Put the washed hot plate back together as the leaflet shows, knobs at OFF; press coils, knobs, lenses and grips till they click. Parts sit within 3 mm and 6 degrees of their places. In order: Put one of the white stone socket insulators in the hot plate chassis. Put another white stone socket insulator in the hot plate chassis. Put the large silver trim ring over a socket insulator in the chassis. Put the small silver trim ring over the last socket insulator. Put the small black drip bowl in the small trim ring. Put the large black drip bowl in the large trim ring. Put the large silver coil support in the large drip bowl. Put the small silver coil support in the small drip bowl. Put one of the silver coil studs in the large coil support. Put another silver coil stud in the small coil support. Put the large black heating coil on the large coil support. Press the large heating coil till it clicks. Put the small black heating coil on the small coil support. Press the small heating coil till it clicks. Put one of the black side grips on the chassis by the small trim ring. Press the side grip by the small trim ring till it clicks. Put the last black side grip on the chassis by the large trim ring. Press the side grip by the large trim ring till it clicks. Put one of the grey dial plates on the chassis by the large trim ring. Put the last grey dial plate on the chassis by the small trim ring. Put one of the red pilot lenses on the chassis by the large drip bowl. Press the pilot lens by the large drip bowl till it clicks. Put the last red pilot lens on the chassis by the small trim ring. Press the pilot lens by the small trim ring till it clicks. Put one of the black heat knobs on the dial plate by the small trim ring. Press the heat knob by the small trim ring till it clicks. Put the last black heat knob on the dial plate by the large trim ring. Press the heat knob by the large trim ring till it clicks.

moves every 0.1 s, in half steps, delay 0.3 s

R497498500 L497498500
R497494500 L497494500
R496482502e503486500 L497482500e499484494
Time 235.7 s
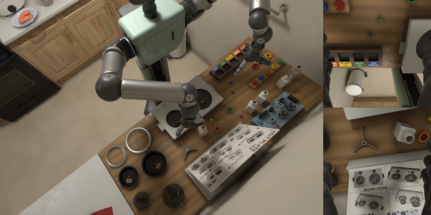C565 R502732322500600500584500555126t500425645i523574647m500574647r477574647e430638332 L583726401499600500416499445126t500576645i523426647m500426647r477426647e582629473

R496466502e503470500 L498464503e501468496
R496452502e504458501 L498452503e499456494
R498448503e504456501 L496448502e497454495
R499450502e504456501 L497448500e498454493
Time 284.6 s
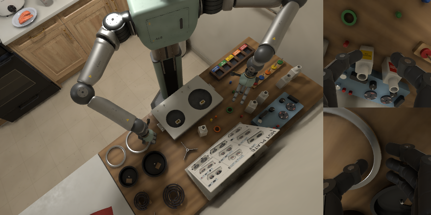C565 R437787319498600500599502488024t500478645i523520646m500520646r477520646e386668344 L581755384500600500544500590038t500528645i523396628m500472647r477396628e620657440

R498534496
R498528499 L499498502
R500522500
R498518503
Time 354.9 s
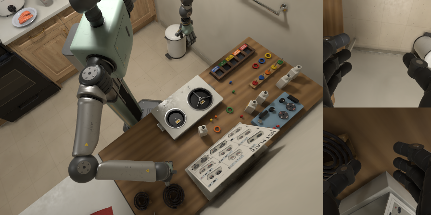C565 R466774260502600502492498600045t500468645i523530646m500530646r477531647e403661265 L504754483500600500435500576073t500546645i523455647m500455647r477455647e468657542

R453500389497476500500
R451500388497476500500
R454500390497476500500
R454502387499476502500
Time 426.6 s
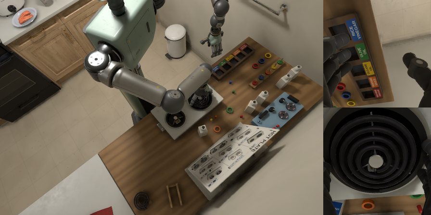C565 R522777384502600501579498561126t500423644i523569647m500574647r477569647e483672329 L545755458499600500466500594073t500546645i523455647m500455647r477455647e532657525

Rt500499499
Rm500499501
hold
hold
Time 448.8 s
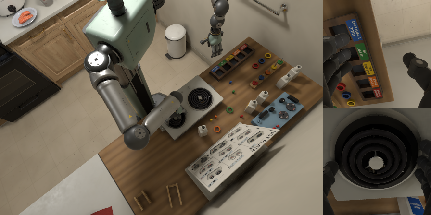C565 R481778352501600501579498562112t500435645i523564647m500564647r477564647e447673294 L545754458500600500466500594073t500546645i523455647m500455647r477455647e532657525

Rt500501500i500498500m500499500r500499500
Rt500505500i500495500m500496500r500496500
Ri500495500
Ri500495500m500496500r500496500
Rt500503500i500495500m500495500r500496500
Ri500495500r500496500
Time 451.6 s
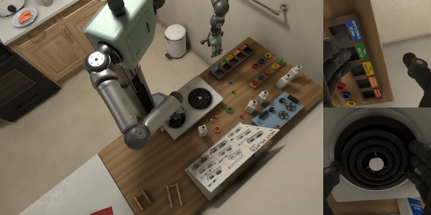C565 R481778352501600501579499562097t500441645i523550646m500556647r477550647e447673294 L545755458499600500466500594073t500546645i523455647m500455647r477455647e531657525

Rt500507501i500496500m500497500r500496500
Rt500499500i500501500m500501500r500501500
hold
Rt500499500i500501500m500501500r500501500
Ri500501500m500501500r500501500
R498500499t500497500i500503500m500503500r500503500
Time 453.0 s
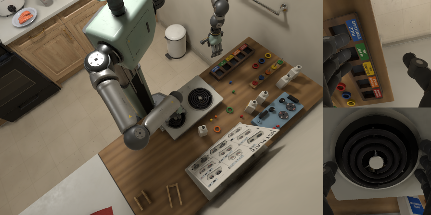C565 R481777352501600501579498562118t500433645i523565647m500568647r477564647e447672293 L545755458500600500466500594073t500546645i523455647m500455647r477455647e532657525

Rm500499500
hold
Rt500501500
R497496500
R497484500
R498472499
R497478498
R496490499
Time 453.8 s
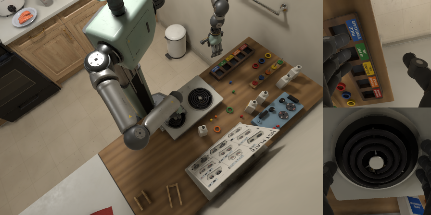C565 R481777352501600501579498562115t500433645i523566647m500566647r477566647e447672293 L545755458500600500466500594073t500546645i523455647m500455647r477455647e532657525

hold
hold
R480480454500516500500e453478473 L523478513498512493500t500501500i500502500m500502500r500502500
R463460408500530500500e402462453 L551464530496524486500t500498500
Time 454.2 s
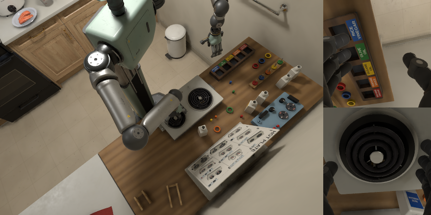C565 R481773352501600501579498562115t500433645i523566647m500566647r477566647e447670293 L545754458500600500466500594073t500546645i523455647m500455647r477455647e532657525

R454452390500534500500e381460454 L567472540495530481500t500495500i500504500m500504500r500504500
R451452388500536500500e379460466 L580488547496534479500t500500499i500501500m500501500r500501500
R454452390499536502500 L587498551497534478500t500499500i500501500m500501500r500501500
R459454397499532502500 L585504547499532479500
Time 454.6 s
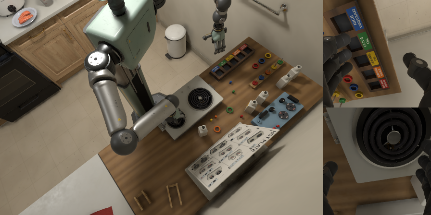C565 R477768339501600501587498550115t500433645i523566647m500566647r477566647e437666288 L553750462506600497477504597072t500546645i523457647m500457647r477457647e528656529

R466458404499530502500 L566520536501526483500
R471468424499524502500 L537532521500518487500
R483482456499514502500 L511524509501508493500
L502508504501502496500
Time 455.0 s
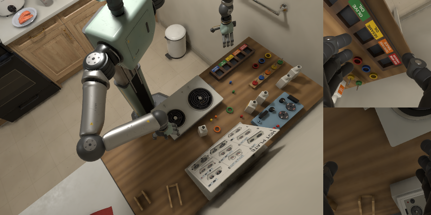C565 R466757314501600501597499524115t500433645i523566647m500566647r477566647e405658282 L573752473521598492503508600069t500544645i523458647m500458647r477458647e520658538

hold
hold
hold
hold
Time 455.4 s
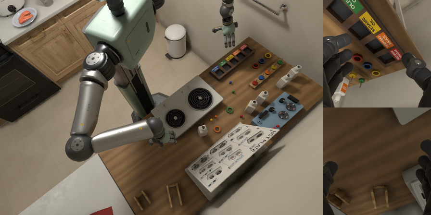C565 R464754308500600500598500518115t500433645i523566647m500566647r477566647e401657282 L575755474524597491507507599069t500544645i523458647m500458647r477458647e520659538

L496498499
R497498500
L496498499
hold
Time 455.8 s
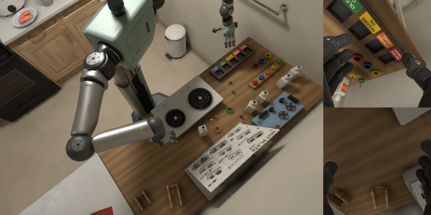C565 R464755308500600500598500518115t500433645i523566647m500566647r477566647e401657282 L575755474524597491507507599069t500544645i523458647m500458647r477458647e520659538

hold
hold
B500500497
B500502490
B500506479
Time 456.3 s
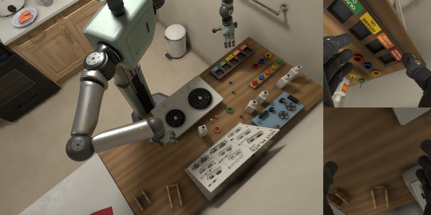C565 R464754308500600500598500518115t500433645i523566647m500566647r477566647e401657282 L574755474524597491507507599069t500544645i523458647m500458647r477458647e520659538

B500509467
B501512456
B501514447
B501516439
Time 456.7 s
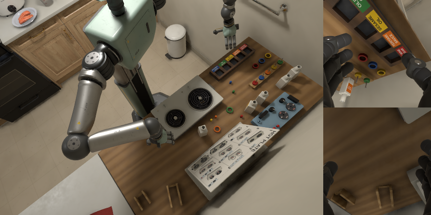C565 R458754307500600500599500512115t500433645i523566647m500566647r477566647e393657285 L577755466523597490513507599069t500544645i523458647m500458647r477458647e527659534

B501518431
B502520426
B502520422
B502520422
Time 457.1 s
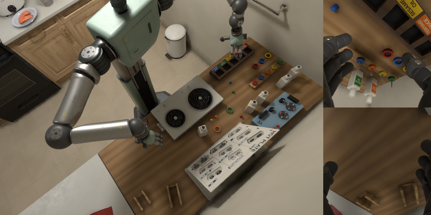C565 R440754308500600500600500494115t500433645i523566647m500566647r477566647e372657297 L585755443521597486530507595069t500544645i523458647m500458647r477458647e547659519

B502520422
B502520424
B502519427
B501518431
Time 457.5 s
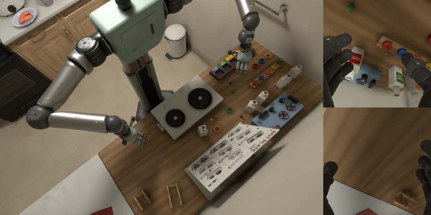C565 R416754313500600500596500471115t500433645i523566647m500566647r477566647e347657320 L589755410517597481552507585069t500544645i523458647m500458647r477458647e570659493

B501516438
B501514445
B501512454
B500510464
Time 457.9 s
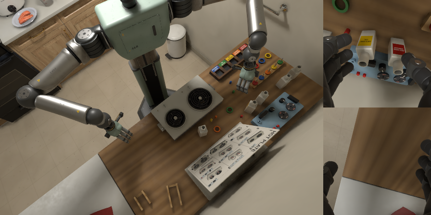C565 R398754322500600500589500454115t500433645i523566647m500566647r477566647e334657338 L587755384513597479567507574069t500544645i523458647m500458647r477458647e582659472

B500507475
B500503486
hold
hold
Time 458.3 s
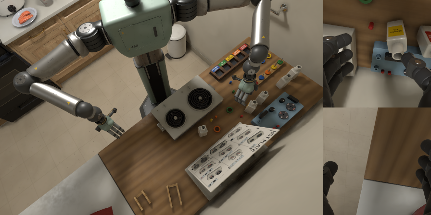C565 R387754330500600500582500442115t500433645i523566647m500566647r477566647e324657356 L582755367510597477576507565069t500544645i523458647m500458647r477458647e590659453

hold
hold
hold
L533496490
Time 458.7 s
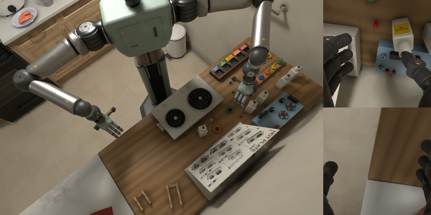C565 R386754331500600500581500441115t500433645i523566647m500566647r477566647e323657359 L581755365510597477577507563069t500544645i523458647m500458647r477458647e590659449

L569498478
L590518469
L600542467
L606556466
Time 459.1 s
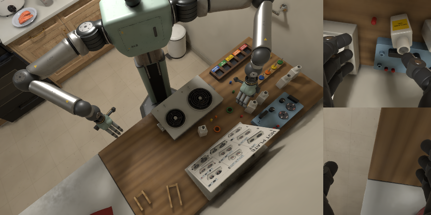C565 R386754331500600500581500441115t500433645i523566647m500566647r477566647e323657359 L589755363510597477577507563069t500544645i523458647m500458647r477458647e590659448

L595560470
L562570483
L525572494e492520455
L502544501e495514478
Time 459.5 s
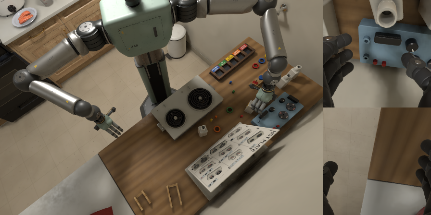C565 R386754330500600500581500441115t500433645i523566647m500566647r477566647e323657359 L610766355510597477577507563069t500544645i523458647m500458647r477458647e590661437

Le497504490
hold
hold
Li500490500m500499500r500490500
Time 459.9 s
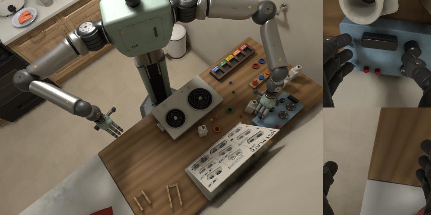C565 R386754331500600500581500441115t500433645i523566647m500566647r477566647e323657359 L614776354510597477577507563069t500544645i523458647m500458647r477458647e589665432

hold
Li500485499r500485499
Li500484498r500484498
Li500484497r500484497
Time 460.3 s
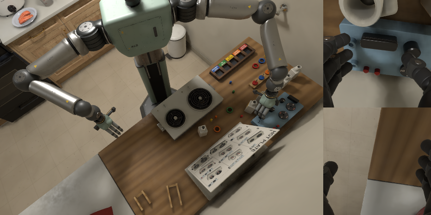C565 R386754331500600500581500441115t500433645i523566647m500566647r477566647e323657359 L614776354510597477577507563069t500544645i523451647m500458647r477451647e589664432

Li500485496r500485496
Li500485495r500485495
Li500487495r500487495
Li500490497r500490497
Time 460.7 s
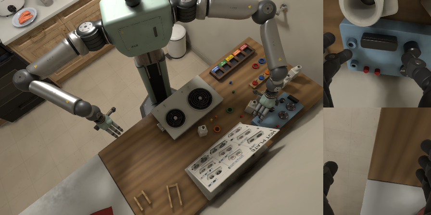C565 R386754331500600500581500441115t500433645i523566647m500566647r477566647e323657359 L614776354510597477577507563069t500544645i523433644m500457647r477433644e589664432

Li500493498r500493498
Li500494498r500494498
Lt500499500i500494498r500494498
L499500502i500495498r500495498
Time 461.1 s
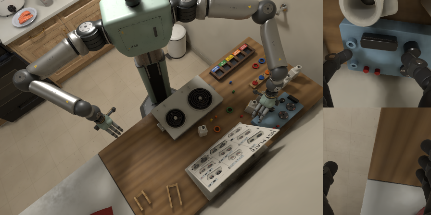C565 R386754331500600500581500441115t500433645i523566647m500566647r477566647e323657359 L614776354510597477577507563069t500544645i523420640m500457647r477420640e589664432

L500514500500502500500t500500499i500495498r500495498
L500528500i500495498r500495498
L500530500i500496498r500496498
L499522502i500496498r500496498
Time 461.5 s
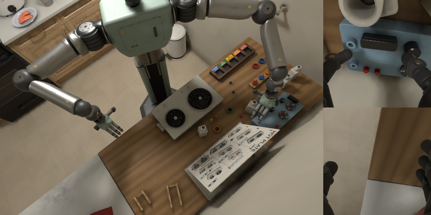C565 R386754331500600500581500441115t500433645i523566647m500566647r477566647e323657359 L614777354510597477577507563069t500544645i523412637m500457647r477412637e589665431

L499518502i500496498r500496498
L499516502
L499508502i500496498r500496498
Li500496498r500496498
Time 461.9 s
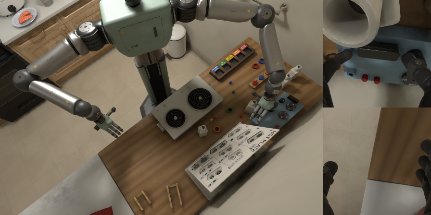C565 R386754330500600500581500441115t500433645i523566647m500566647r477566647e323657359 L614783354510597477578507563069t500544644i523408635m500457647r477408635e588667429

Lt500500501i500496498r500496498
Li500496497r500496497
Lt500493500i500496496m500508500r500496496
Lt500493500i500496497r500496497
Lm500507500
Lt500495500m500506500
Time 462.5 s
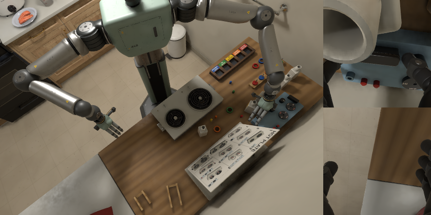C565 R386754331500600500581500441115t500433645i523566647m500566647r477566647e323657359 L614785354510597477578507563069t500545645i523400631m500457647r477400631e588668428

Lt500493500m500509500
Lt500490499m500512499
Lt500488499m500514499
Lt500487499m500515498
Lt500486498
hold
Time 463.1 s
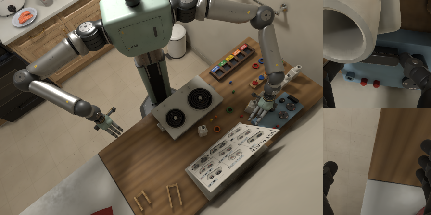C565 R386754331500600500581500441115t500433645i523566647m500566647r477566647e323657359 L614785354510597477578507563059t500539645i523397628m500462647r477397628e588668428

hold
L499474502
L498446503500504500500
L496416502500514497500
L490400503503526492500
L467410500509546489500
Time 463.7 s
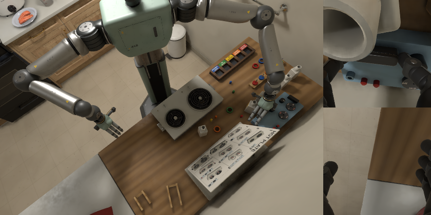C565 R386754330500600500581500441115t500433645i523566647m500566647r477566647e323657359 L614781354510597477578507562059t500538645i523397628m500461647r477397628e589666431

L441430494512562484500
Re501500496 L421462491514570483500e498476486
L412486492514570483500
L405494491515570484500
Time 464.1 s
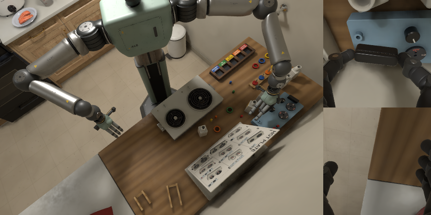C565 R386754331500600500581500441115t500433645i523566647m500566647r477566647e323657359 L609763354510597478592500540059t500538645i523397628m500461647r477397628e590659436

L405496491515570484500
L407496493514570486500
L405496494516570487500e486486446
L404496493514570488500e484484439
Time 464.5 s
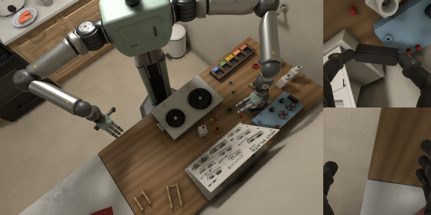C565 R386754330500600500581500441115t500433645i523566647m500566647r477566647e323657359 L591759352512598482598486488059t500538645i523397628m500461647r477397628e589656431

L405494491514572488500e479482433
L408496491516570490500e474484429
L408496491516570490500
L408496494516568490500
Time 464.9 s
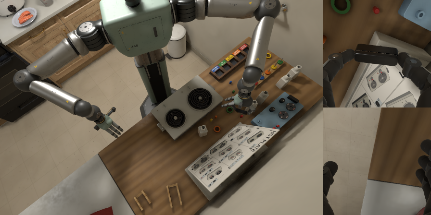C565 R386754331500600500581500441115t500433645i523566647m500566647r477566647e323658359 L573759350513598485580481444059t500538645i523397628m500461647r477397628e587654423

L408496494516568492500
L407496493516570492500
L407496493516570492500
L407496493516570492500e439484422
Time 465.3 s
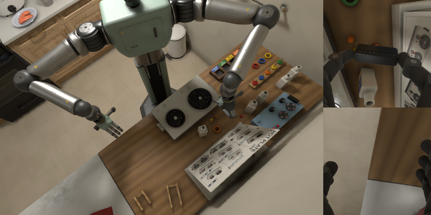C565 R386754330500600500581500441115t500433645i523566647m500566647r477566647e323658359 L550758348515598490533485407059t500538645i523397628m500461647r477397628e579651404

L407496493518570494500
L407494493518570494500
L409496492517568495500
L408496494518570496500
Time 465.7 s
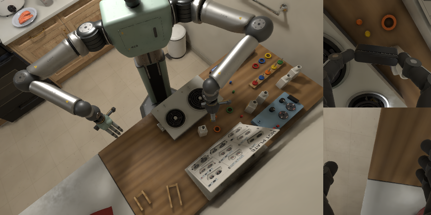C565 R386755331500600500581500441115t500433645i523566647m500566647r477566647e323658359 L533758347516598493486495401059t500538645i523397628m500461647r477397628e570649391

L407496495518570496500
L408496494517570498500
L408496494518570499500e412488454
L411496494518568499500e410488459
